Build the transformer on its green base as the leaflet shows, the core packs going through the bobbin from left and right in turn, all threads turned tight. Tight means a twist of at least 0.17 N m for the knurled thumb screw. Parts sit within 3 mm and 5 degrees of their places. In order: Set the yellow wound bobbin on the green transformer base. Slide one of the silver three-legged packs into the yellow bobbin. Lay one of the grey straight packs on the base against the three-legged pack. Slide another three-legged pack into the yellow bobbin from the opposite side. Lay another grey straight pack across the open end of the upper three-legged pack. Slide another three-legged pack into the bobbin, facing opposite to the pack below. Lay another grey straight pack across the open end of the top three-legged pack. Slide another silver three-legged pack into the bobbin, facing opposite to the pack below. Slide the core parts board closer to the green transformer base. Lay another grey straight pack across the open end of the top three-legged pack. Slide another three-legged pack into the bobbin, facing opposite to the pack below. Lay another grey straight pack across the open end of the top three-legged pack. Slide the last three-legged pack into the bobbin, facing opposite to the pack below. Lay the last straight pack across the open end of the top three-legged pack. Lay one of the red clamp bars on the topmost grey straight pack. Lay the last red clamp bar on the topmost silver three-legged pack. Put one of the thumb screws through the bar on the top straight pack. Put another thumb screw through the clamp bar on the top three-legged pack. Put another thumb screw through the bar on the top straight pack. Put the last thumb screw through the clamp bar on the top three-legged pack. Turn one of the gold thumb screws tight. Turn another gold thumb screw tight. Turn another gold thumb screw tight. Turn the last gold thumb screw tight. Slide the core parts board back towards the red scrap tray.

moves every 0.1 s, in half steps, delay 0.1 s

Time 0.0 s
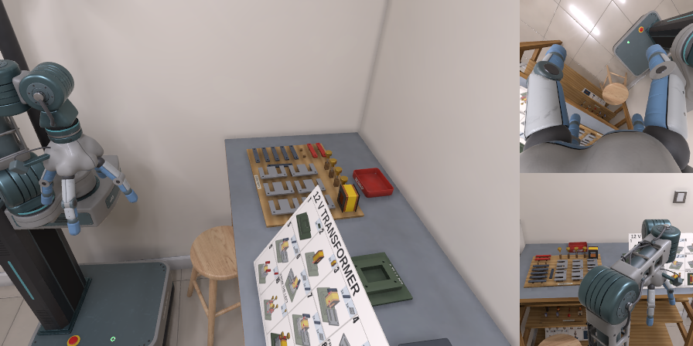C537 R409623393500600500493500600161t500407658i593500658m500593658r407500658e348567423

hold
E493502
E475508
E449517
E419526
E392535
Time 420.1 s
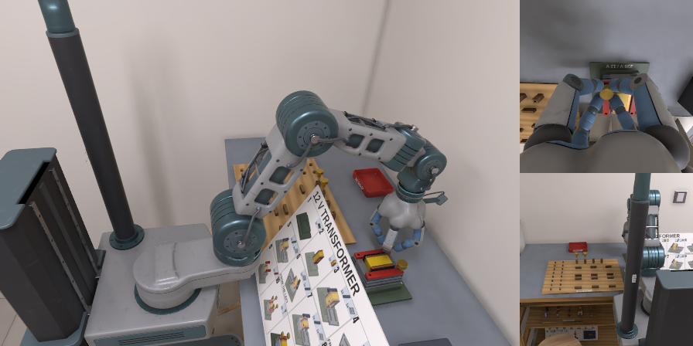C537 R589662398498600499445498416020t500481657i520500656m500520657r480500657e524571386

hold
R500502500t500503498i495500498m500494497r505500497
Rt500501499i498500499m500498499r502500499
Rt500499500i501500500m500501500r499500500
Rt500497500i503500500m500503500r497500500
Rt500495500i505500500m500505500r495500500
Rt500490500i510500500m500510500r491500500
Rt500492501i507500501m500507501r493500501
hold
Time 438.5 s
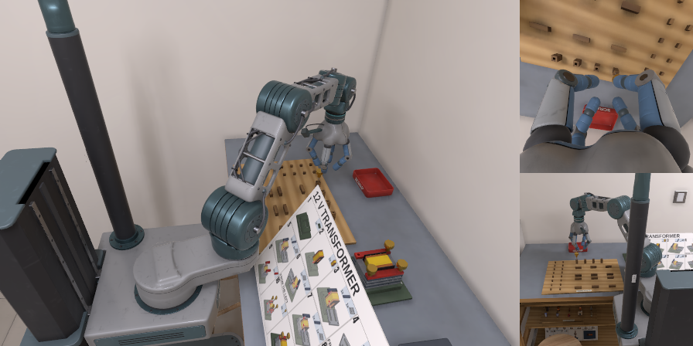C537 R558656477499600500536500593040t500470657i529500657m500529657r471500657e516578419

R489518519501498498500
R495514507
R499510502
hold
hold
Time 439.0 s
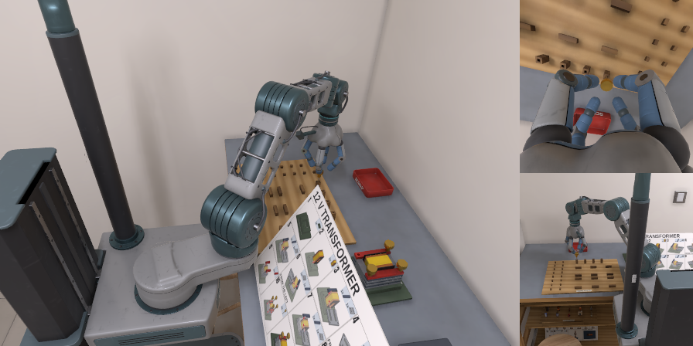C537 R556660481500600500535500594040t500470657i529500657m500529657r471500657e516580423

hold
R498510499
R498522499
R498524499
R501520498
R500516500
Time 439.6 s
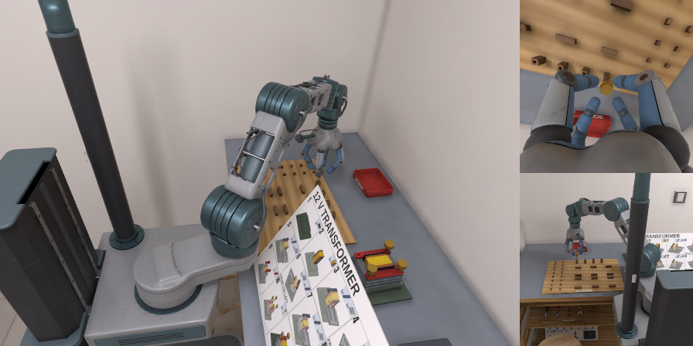C537 R556663481500600500535500594040t500470657i529500657m500529657r471500657e516580423

R500510500
R500504500
hold
hold
Rt500512500i488500500m500489500r511500500
hold
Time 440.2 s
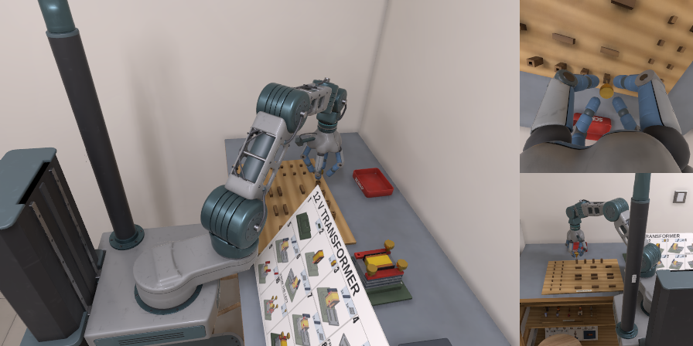C537 R556666481500600500535500594040t500470657i529500657m500529657r471500657e516581424

Rt500512500i488500500m500489500r511500500
Ri495500500m500495500r507500500
Rt500502498i497500498m500497498r502500498
Rt500505496i492500495m500492495r507500495
Rt500506496i490500494m500490494r509500495
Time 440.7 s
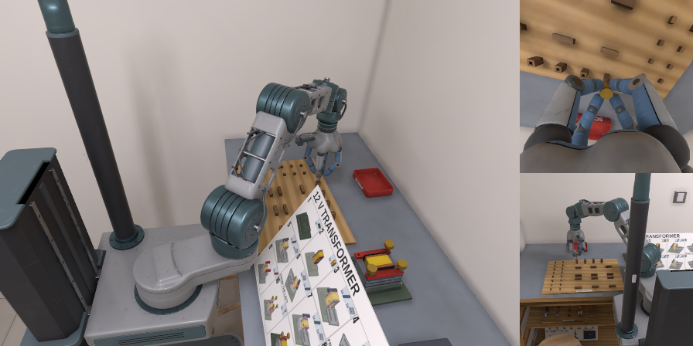C537 R556665481500600500535500594022t500481658i520500659m500521658r479500658e516581424

hold
Ri492500496m500491496r508500497
R500500500
hold
hold
hold
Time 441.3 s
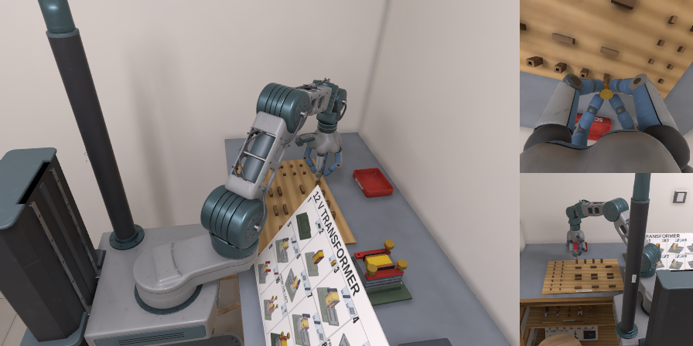C537 R556666481500600500535500594021t500481657i519500657m500520657r480500657e516581424

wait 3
R500496500
R500494500
R500486500
R501476498
R501468498
R500464500
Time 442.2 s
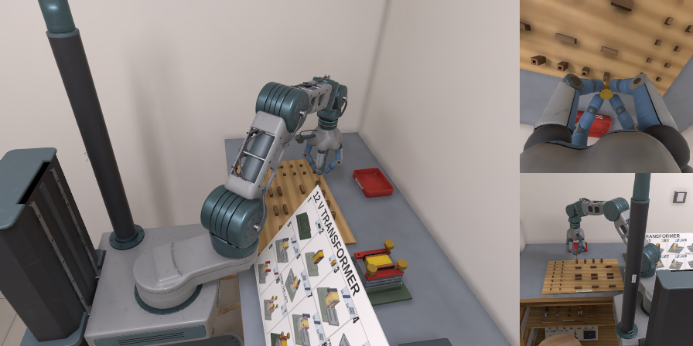C537 R556662481500600500535500594021t500481657i519500657m500520657r480500657e516580423

R500468500
R500478500
R500488500
hold
hold
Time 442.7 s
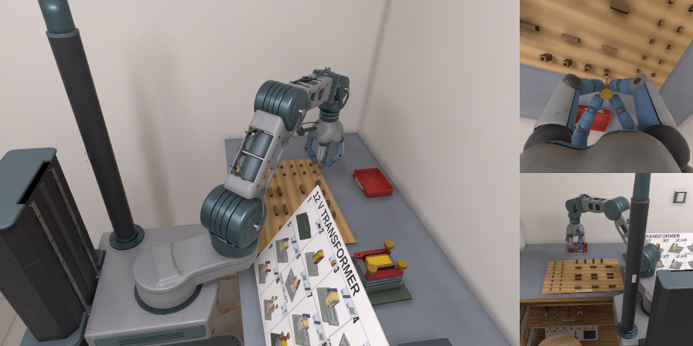C537 R556656481500600500535500594021t500481657i519500657m500520657r480500657e515579422

hold
R498492499
R499484497
R499470496
R502458488
R507450462
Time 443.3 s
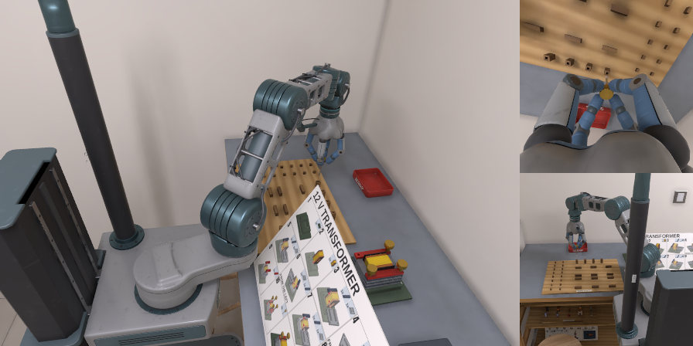C537 R556652481500600500535500594021t500481657i519500657m500520657r480500657e515578422

R511448432501500503500
R515454403501498503500
R519464386500496500500
R517474379t500505498r509501496
R519480375497498501500
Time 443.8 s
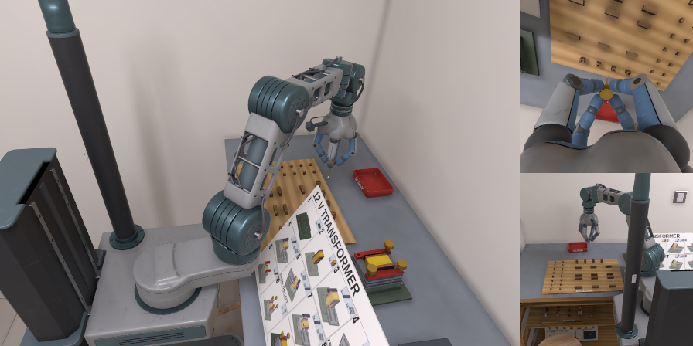C537 R559640459500600501534499594021t500481657i519500657m500520657r480500657e513570406

R519486375499496502500
R519492375
R519496373497498501500
R519500375497498501500
R519506380
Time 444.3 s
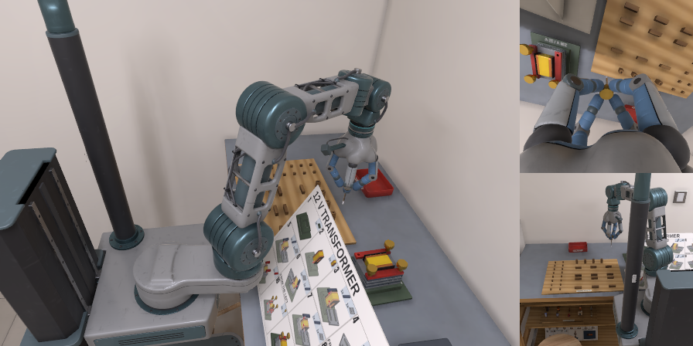C537 R565638422499600501531500595021t500481657i519500657m500520657r480500657e507564380

R518510383500498500500
R515516397e492498444
R513520415498498499500
R509522439
R506522460
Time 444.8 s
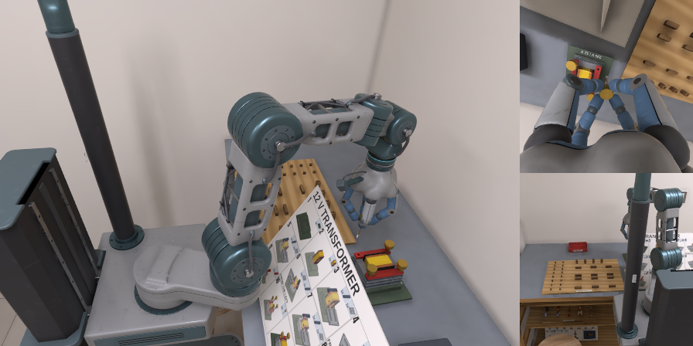C537 R568642398500600500530500596021t500481657i519500657m500520657r480500657e505563368

R504518478
R502514488500498500500
R499508496
R498506499
hold
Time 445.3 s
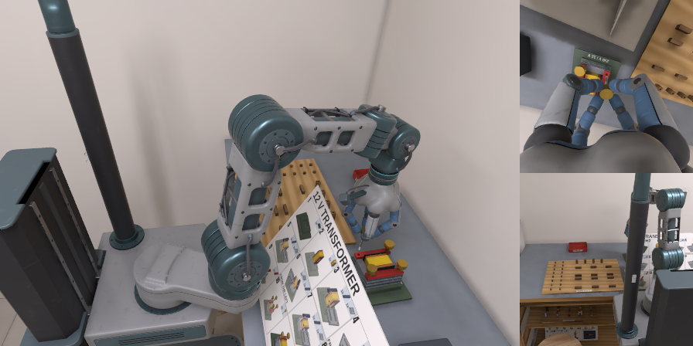C537 R569646394499600500528500596021t500481657i519500657m500520657r480500657e505564366

hold
hold
R500502500
R502506501499500496500
R502510501500500494500
R499510502
